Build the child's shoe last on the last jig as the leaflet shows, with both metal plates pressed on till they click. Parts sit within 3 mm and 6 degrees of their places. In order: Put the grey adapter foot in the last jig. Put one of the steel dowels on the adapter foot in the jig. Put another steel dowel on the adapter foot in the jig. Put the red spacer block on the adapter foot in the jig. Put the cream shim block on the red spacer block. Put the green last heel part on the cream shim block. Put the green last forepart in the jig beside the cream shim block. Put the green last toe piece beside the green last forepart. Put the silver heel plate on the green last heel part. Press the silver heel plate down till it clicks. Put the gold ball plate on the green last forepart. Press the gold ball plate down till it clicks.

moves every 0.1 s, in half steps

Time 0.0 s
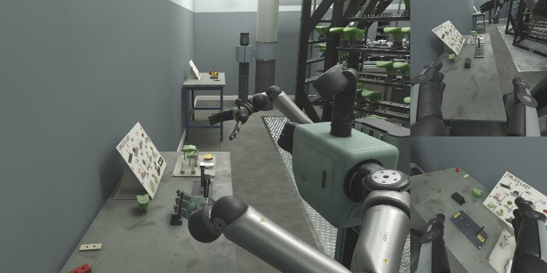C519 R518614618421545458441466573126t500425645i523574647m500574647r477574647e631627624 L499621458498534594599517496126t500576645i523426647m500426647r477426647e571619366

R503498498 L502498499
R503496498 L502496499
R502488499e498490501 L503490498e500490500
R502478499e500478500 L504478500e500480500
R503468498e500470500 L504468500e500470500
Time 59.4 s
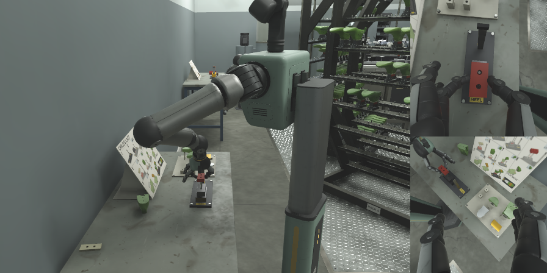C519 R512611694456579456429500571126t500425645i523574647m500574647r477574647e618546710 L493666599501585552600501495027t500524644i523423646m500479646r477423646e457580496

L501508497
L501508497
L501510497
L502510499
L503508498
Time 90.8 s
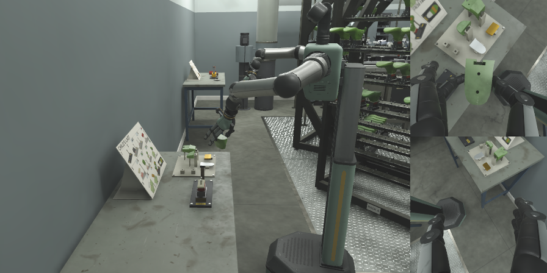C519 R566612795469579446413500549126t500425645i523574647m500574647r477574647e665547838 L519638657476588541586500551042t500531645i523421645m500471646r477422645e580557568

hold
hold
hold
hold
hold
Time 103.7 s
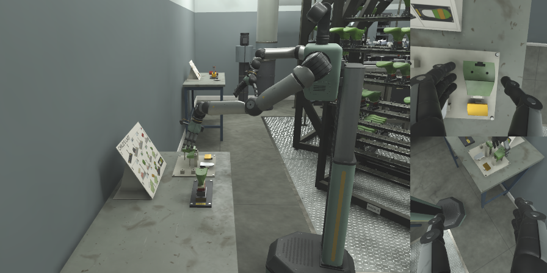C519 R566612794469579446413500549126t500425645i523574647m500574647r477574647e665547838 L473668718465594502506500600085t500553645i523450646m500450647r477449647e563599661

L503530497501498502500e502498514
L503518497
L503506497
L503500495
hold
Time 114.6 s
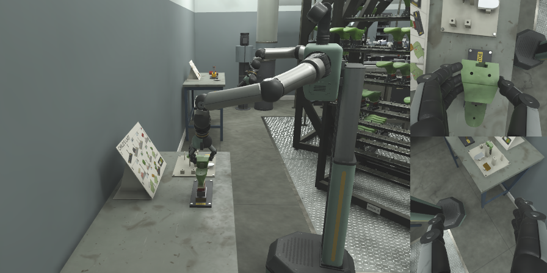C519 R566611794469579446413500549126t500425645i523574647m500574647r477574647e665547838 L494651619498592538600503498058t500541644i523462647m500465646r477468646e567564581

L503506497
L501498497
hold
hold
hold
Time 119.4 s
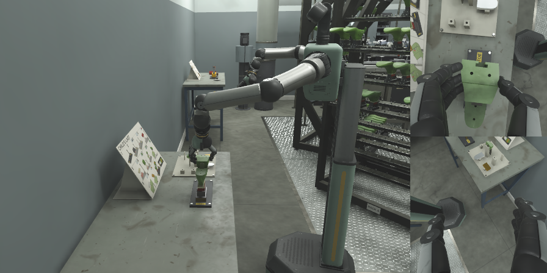C519 R566611794469579446413500549126t500425645i523574647m500574647r477574647e665547838 L495651619499592539600503497058t500541644i523462647m500465646r477468646e566564581

hold
L501500496
L501498496
L502500499
hold
hold
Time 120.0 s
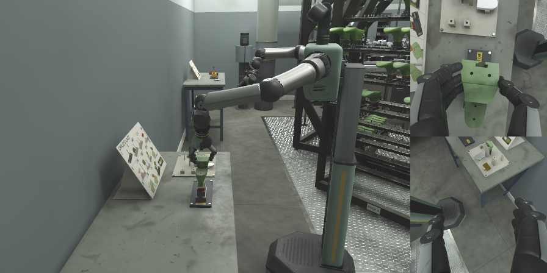C519 R566611794469579446413500549126t500425645i523574647m500574647r477574647e665547838 L495651619499592539600503497058t500541644i523462647m500465646r477468646e566564581

L502502499
hold
L501500497
L499498498
hold
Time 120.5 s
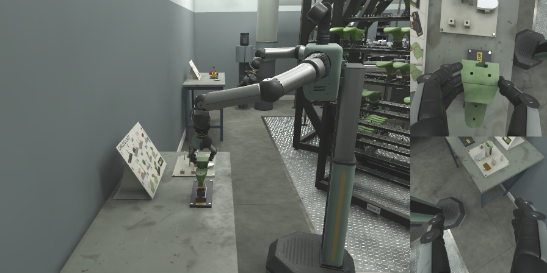C519 R566611794469579446413500549126t500425645i523574647m500574647r477574647e665547838 L494651619499592538600503497058t500541644i523462647m500465646r477468646e566564581

L502500499
hold
L502502499
hold
L504498499
L504498499
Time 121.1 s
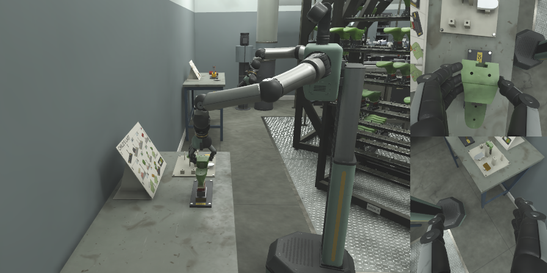C519 R566611794469579446413500549126t500425645i523574647m500574647r477574647e665547838 L494651619499592538600503497058t500541644i523462647m500465646r477468646e566564581

L502500499
hold
L504502499t500472495i500518496m500518496r500513498
hold
L502502499
L504500499
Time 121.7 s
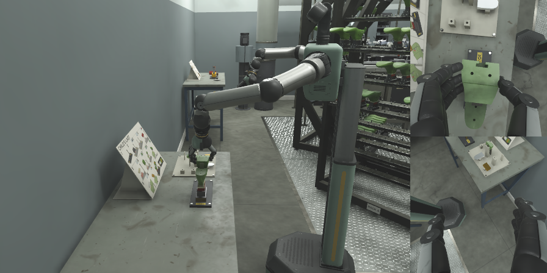C519 R566611794469579446413500549126t500425645i523574647m500574647r477574647e665547838 L494651620499592538600503497058t500541645i523463646m500466646r477468646e566564581

L506498498
L506500498
hold
L502502499
L503502501
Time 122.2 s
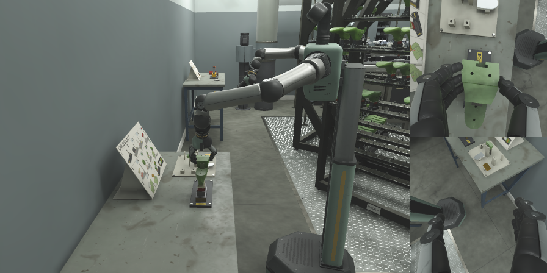C519 R566611794469579446413500549126t500425645i523574647m500574647r477574647e665547838 L495651620499592538600503497058t500542645i523463646m500466646r477468646e566564581

L506500498
L503498497
hold
L503500501
hold
L502502499
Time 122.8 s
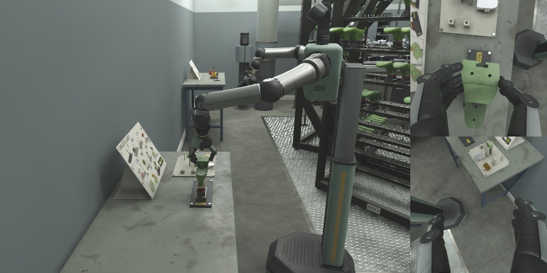C519 R566611794469579446413500549126t500425645i523574647m500574647r477574647e665547838 L495651620499592538600503497058t500542645i523463646m500466646r477468646e567564581

L504502499
L507498496
L503498497
L500500500
L500502500
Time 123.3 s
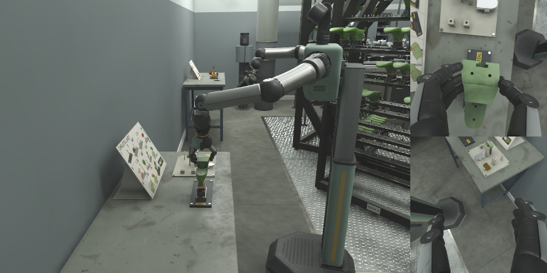C519 R566611794469579446413500549126t500425645i523574647m500574647r477574647e665547838 L495651619499592538600503497058t500542645i523463646m500466646r477468646e566564581

L502502499
hold
hold
L505498494
L503498495
L501500497
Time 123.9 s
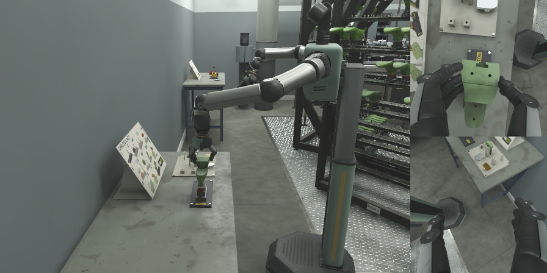C519 R566611794469579446413500549126t500425645i523574647m500574647r477574647e665547838 L495651619499592538600503497058t500542645i523463646m500466646r477468646e567564581

L502502499
hold
hold
L503498495
L502496493
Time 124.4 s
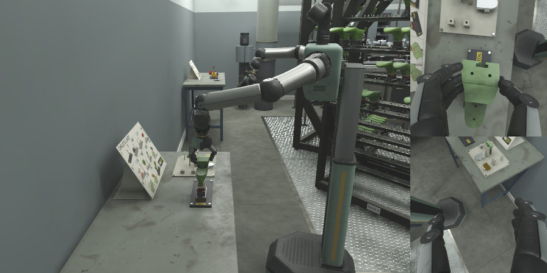C519 R566611794469579446413500549126t500425645i523574647m500574647r477574647e665547838 L495651619499592538600503497058t500542645i523463646m500466646r477468646e566564581

L501498491
L502498493
L501496497
L500498500
L500500500
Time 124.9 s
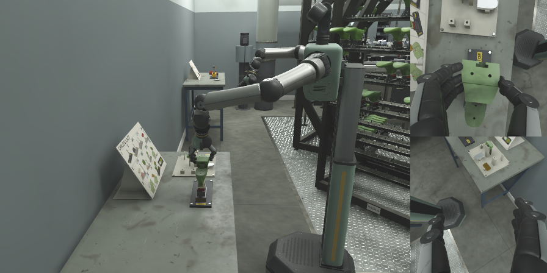C519 R566611794469579446413500549126t500425645i523574647m500574647r477574647e665547838 L494651619499592539600503497058t500542645i523463646m500466646r477468646e566564581

L502502499
hold
L503502497
L503500495
L501498496
L499498498
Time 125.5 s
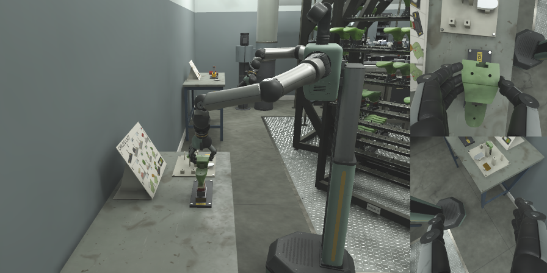C519 R566611794469579446413500549126t500425645i523574647m500574647r477574647e665547838 L494651619499592539600503497058t500542645i523463646m500466646r477468646e566564581

L502500499
L502502499
hold
L504502499
L501500497
L499498498
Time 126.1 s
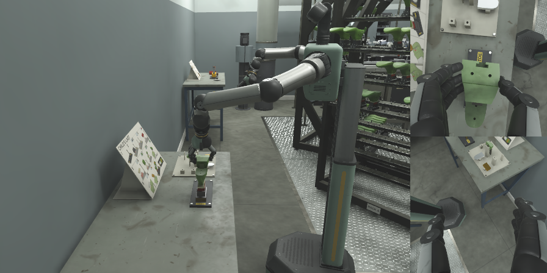C519 R566611794469579446413500549126t500425645i523574647m500574647r477574647e665547838 L494651619499592539600503497058t500542645i523463646m500466646r477468646e566564582

L502500499
hold
L502502499
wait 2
L502500499
L502498499
hold
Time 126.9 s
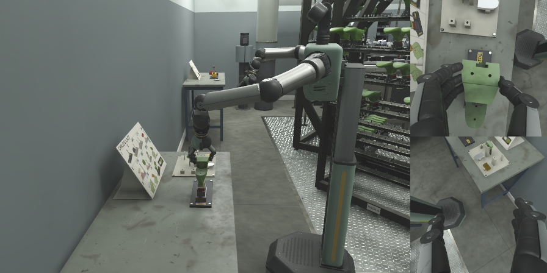C519 R566611794469579446413500549126t500425645i523574647m500574647r477574647e665547838 L494651619499592538600503497058t500542645i523463646m500466646r477468646e566564582

L503496501
hold
L505496503
L506492505
L506494505
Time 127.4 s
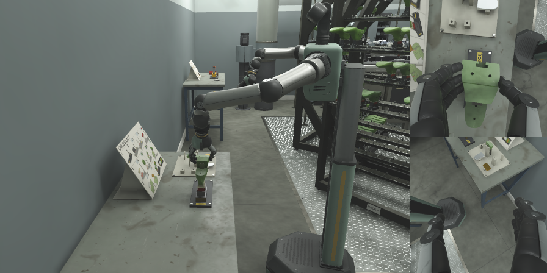C519 R566611794469579446413500549126t500425645i523574647m500574647r477574647e665547838 L494650620499592539600503497058t500542645i523463646m500466646r477468646e566564581

L505498503
L504502501
L503502501
L503502501
L502502499
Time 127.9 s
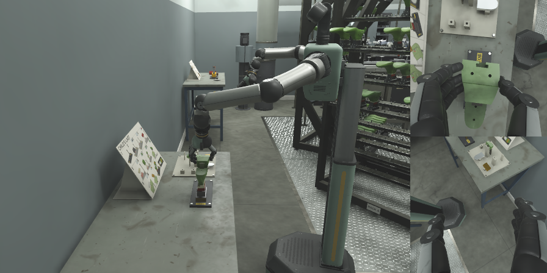C519 R566611794469579446413500549126t500425645i523574647m500574647r477574647e665547838 L495651620499592539600503497058t500542645i523463646m500466646r477468646e566564581

hold
hold
L504502499
L504504499
hold
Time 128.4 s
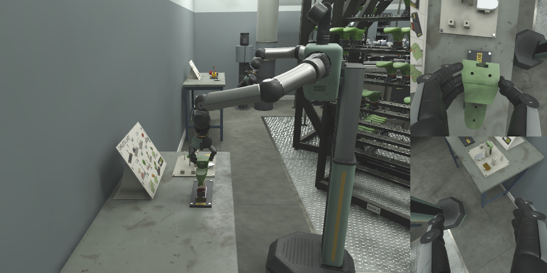C519 R566611794469579446413500549126t500425645i523574647m500574647r477574647e665547838 L495651620499592538600503497058t500542645i523463646m500466646r477469646e566565581

L502504499498500501500
L502502499497500499500
L504500499497500499500
L503502497496498499500
L503500497
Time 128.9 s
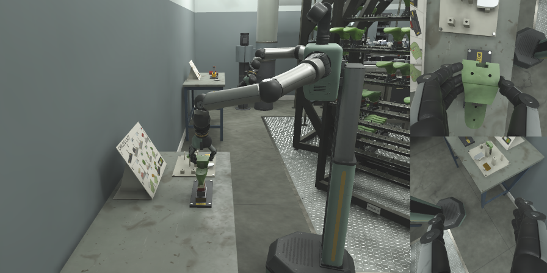C519 R566612794469579446413500549126t500425645i523574647m500574647r477574647e665547838 L494652620499593536600502497058t500542645i523463646m500466646r477469646e566564582

L504498499
hold
L504496501
L504494501
L504496501
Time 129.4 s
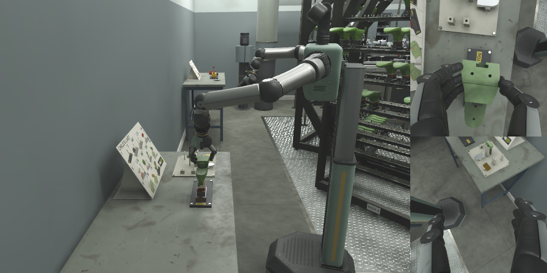C519 R566611794469579446413500549126t500425645i523574647m500574647r477574647e665547838 L495651620499594535600502498058t500542645i523463646m500466646r477468646e566564582

L504500501
L504502501
L504502501
L502502499
L502500499
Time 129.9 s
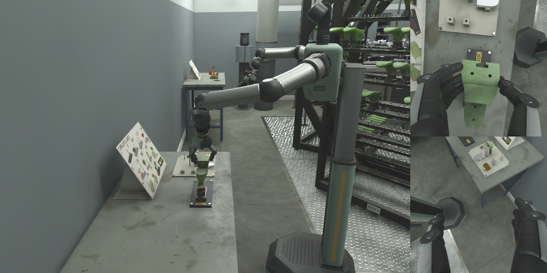C519 R566611794469579446413500549126t500425645i523574647m500574647r477574647e665547838 L495652621499594535600502497058t500542645i523463646m500466646r477468646e566564582

L501498496
L503496497
L504498499
L502502499
hold
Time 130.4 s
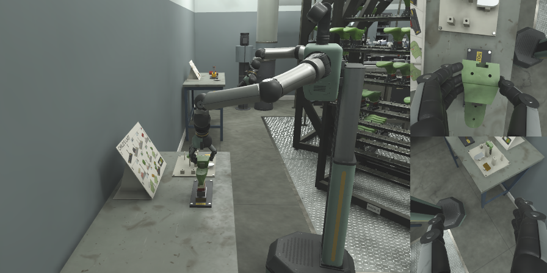C519 R566611794469579446413500549126t500425645i523574647m500574647r477574647e665547838 L495651620499594535600502497058t500542645i523463646m500466646r477468646e566564582

L504502499
hold
L499500496
L501498497
L504500499
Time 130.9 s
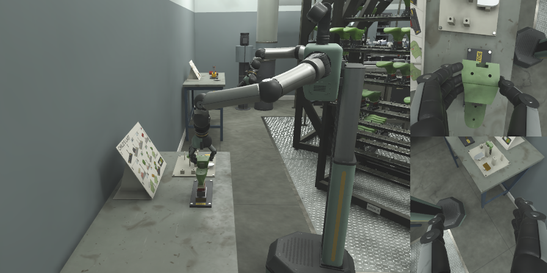C519 R566611794469579446413500549126t500425645i523574647m500574647r477574647e665547838 L495651620499594535600502498058t500542645i523463646m500466646r477468646e566564582

hold
L504502499
hold
L502502499
L500500500
L502498499
L502500499
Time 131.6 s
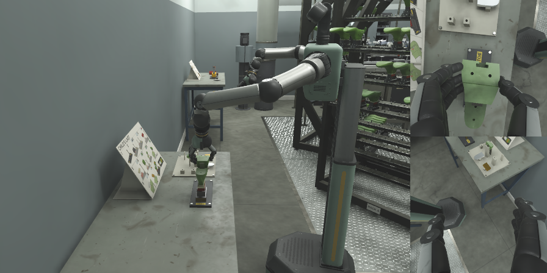C519 R566611794469579446413500549126t500425645i523574647m500574647r477574647e665547838 L494652620499594535600502498058t500542645i523463646m500466646r477468646e566565582

hold
L504502499
hold
L502500499
L501498502
L503498501
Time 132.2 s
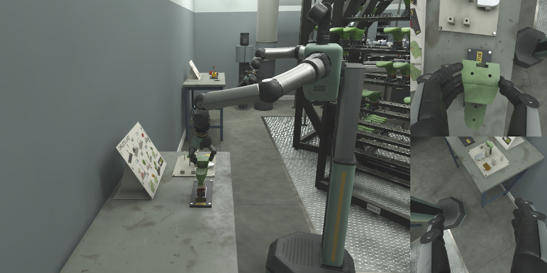C519 R566611794469579446413500549126t500425645i523574647m500574647r477574647e665547838 L494652621499594535600502498058t500542645i523463646m500466646r477468646e565565582

hold
L504500499
L504502499
L502502499
L503500501
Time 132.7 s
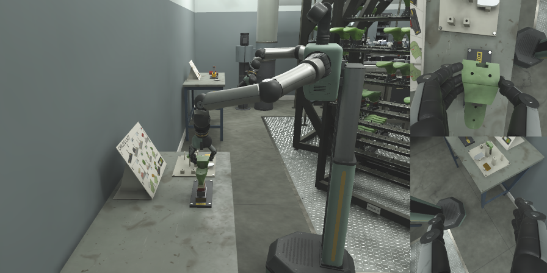C519 R566611794469579446413500549126t500425645i523574647m500574647r477574647e665547838 L494652621499594535600502498058t500542645i523463646m500466646r477469646e566565582

L504498501t500471494m500516497r500512498
hold
L504500499
hold
hold
L504500499502500499500
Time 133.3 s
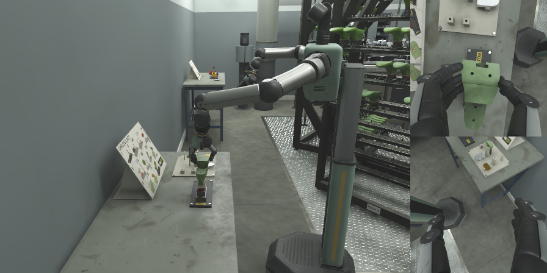C519 R566611794469579446413500549126t500425645i523574647m500574647r477574647e665547838 L495652621499594535600502497058t500542645i523463646m500466646r477468646e566565582

L503498495506500500500
L501494491509500501500
L501494489509500501500
L503500495
L504504499502500499500
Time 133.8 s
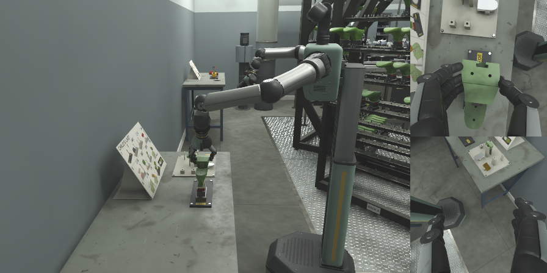C519 R566611794469579446413500549126t500425645i523574647m500574647r477574647e665547838 L495651619499592540600503497058t500542645i523463646m500466646r477468646e567565581

L504504499
L503506497
L503508497
L501498497
L503496497
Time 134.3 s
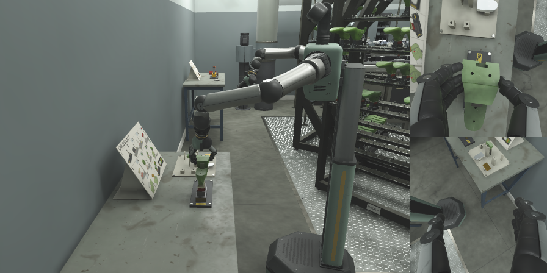C519 R566611794469579446413500549126t500425645i523574647m500574647r477574647e665547838 L495651620499592540600502497058t500542645i523463646m500466646r477468646e566565582

hold
hold
hold
hold
L504498499
L502494499
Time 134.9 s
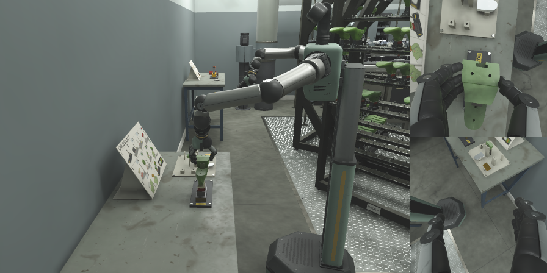C519 R566611794469579446413500549126t500425645i523574647m500574647r477574647e665547838 L495651619499592540600502497058t500542645i523463646m500466646r477468646e566565581

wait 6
L503496501
hold
hold
hold
hold
hold
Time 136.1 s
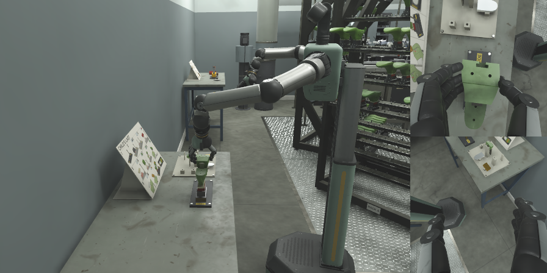C519 R566611794469579446413500549126t500425645i523574647m500574647r477574647e665547838 L494651619499591540600502497058t500542645i523463646m500466646r477468646e566565581

L504498499501502502500
L503500497
L502502499
L503502501
L503502501
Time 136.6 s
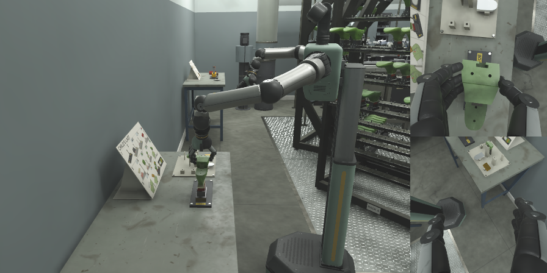C519 R566611794469579446413500549126t500425645i523574647m500574647r477574647e665547838 L494651619499591541600503496058t500542645i523463646m500466646r477468646e566565581

L502502499
L504502499500498500500
L504502499
L502502499500498500500
L503504501500498500500
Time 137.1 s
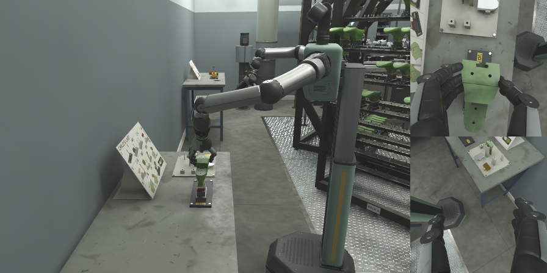C519 R566611794469579446413500549126t500425645i523574647m500574647r477574647e665547838 L494653619499591541600503498058t500542645i523463646m500466646r477468646e566566581

L503506501500496500500
L502506499500496500500
L502506499500496500500
L503506501
L503506501500498500500
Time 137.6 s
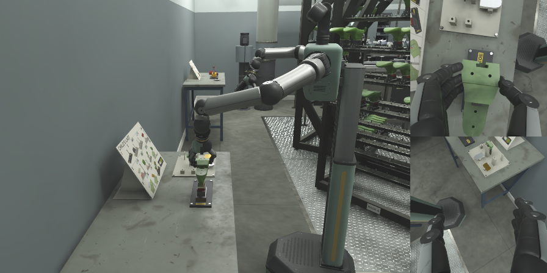C519 R566611794469579446413500549126t500425645i523574647m500574647r477574647e665547838 L494655619498591541600502501058t500542645i523463646m500466646r477468646e567567582

L502506499
L502506499
L504506501
L504504501
hold
hold
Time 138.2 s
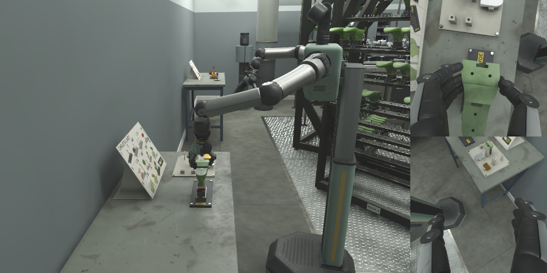C519 R566611794469579446413500549126t500425645i523574647m500574647r477574647e665547838 L494657619497591541600503501058t500542645i523463646m500466646r477468646e566568582

L503500501
L501500502
hold
L501500502
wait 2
Lt500485498i500508499m500508499r500506499
Lt500501500i500501500m500501500r500501500
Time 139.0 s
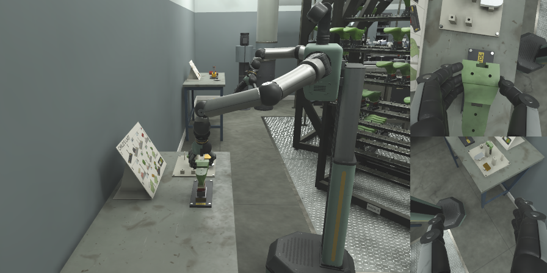C519 R566611794469579446413500549126t500425645i523574647m500574647r477574647e665547838 L494657620497591541600502501060t500543645i523463646m500465646r477468646e566568583

L503498501i500499500m500499500r500499500
hold
Lt500499500i500499500m500499500r500499500
Lt500501500i500499500m500499500r500498500
Lt500504500i500495500m500494500r500494500
Lt500508500i500490500m500488500r500488500
L503492501t500510500i500490500m500488500r500486500
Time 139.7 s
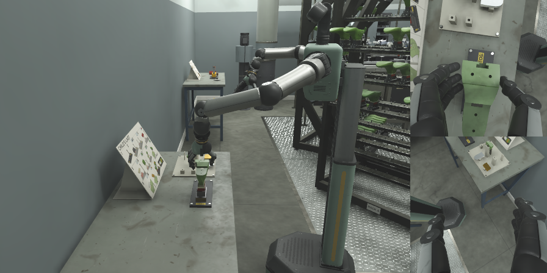C519 R566611794469579446413500549126t500425645i523574647m500574647r477574647e665547838 L494657620497591541600502501074t500549645i523456646m500457646r477460647e566568583

L502482499t500506500r500489500
L502464499t500502500i500497500m500496500
L502452499t500498500
L504456499
L503466501
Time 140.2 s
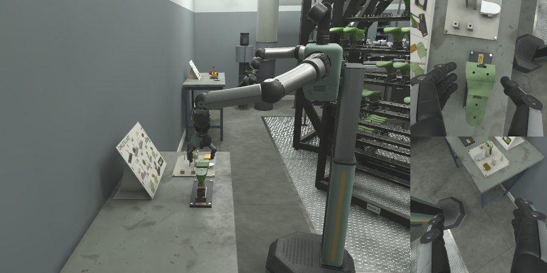C519 R566611794469579446413500549126t500425645i523574647m500574647r477574647e665547838 L494648620497591541600503501082t500552645i523451646m500451646r477451647e567564580

L503482501
hold
L502498499
hold
hold
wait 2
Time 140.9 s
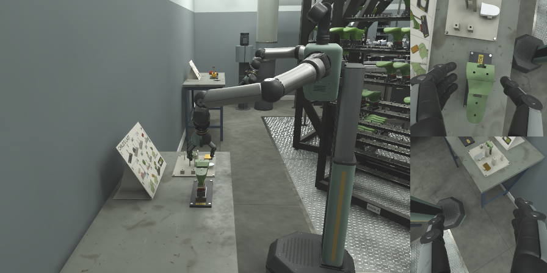C519 R566611794469579446413500549126t500425645i523574647m500574647r477574647e665547838 L494646620497591541600502501082t500551645i523451646m500451646r477451647e567564580

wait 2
Lt500501500i500497500m500498500r500497500
L504498499t500507502i500488500m500492502r500488500
Lt500515502i500466495m500484502r500466495
Lt500518501i500458489m500479500r500458489
Lt500517499i500464487m500483498r500463486
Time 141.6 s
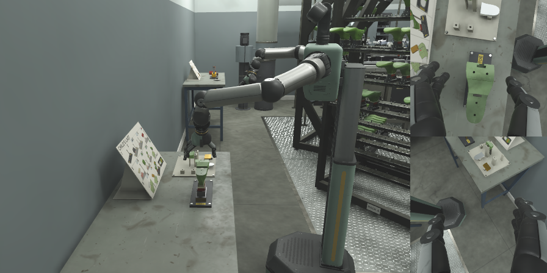C519 R566611794469579446413500549126t500425645i523574647m500574647r477574647e665547838 L494646620497591541600502501109t500563647i523422644m500436648r477423644e567564580

Li500480489r500476486
Lt500508498i500489492m500495499r500487491
Li500493494m500498500
hold
L502496506501496502500t500497500m500505501r500499499
